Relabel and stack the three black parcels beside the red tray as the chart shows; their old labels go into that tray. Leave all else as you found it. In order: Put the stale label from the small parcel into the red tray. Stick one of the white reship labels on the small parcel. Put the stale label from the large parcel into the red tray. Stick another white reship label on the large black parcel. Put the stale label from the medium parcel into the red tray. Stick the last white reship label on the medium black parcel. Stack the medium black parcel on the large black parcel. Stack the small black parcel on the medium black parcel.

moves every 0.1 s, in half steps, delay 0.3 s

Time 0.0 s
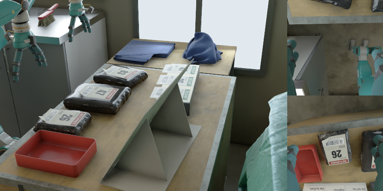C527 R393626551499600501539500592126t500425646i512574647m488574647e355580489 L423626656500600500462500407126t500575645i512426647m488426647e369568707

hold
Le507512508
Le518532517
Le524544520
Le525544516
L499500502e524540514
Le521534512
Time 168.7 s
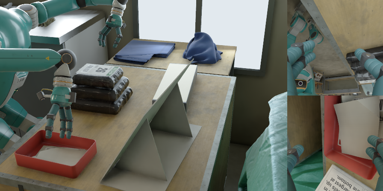C527 R427654489489584447516554583112t500435645i512564646m488564647e363595502 L453646676472586458577494436069t500544645i512458647m488457646e413604749

R463432527528508493500i500502500
R466436526527508495500
R473448520521506497500
R482464516514504498500
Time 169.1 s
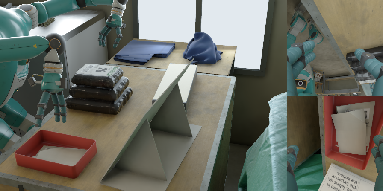C527 R421643494491592461522540589126t500425645i512574646m488574646e355592502 L453646676472586458577494436069t500544645i512458647m488457646e413604749

R490484506507502499500e495506497
R497494501
R502500501
hold
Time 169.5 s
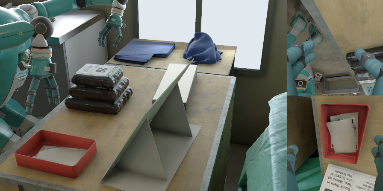C527 R416633499493596474526527593126t500425645i512575646m488574647e349590502 L453646677472586458577494436069t500544645i512458647m488457646e413604749

hold
hold
hold
hold
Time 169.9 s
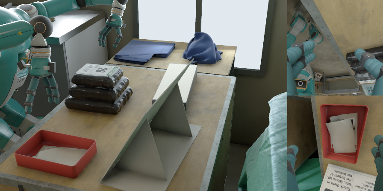C527 R416633499493596475526526593126t500425645i512575646m488574647e349591501 L453646677472586458577494436069t500544645i512458647m488457646e413604749

hold
hold
hold
hold
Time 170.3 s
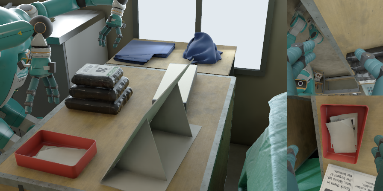C527 R416633499493596475526526593126t500425645i512575646m488574647e349591501 L453646676472586458577494436069t500544645i512458647m488457646e413604749

hold
hold
hold
hold
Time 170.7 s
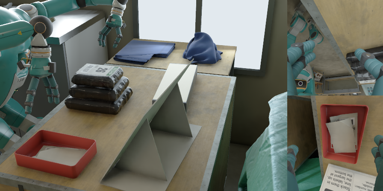C527 R416633499493596475526526593126t500425645i512575646m488574647e349591502 L453646676472586458577494436069t500544645i512458647m488457646e413604749

done
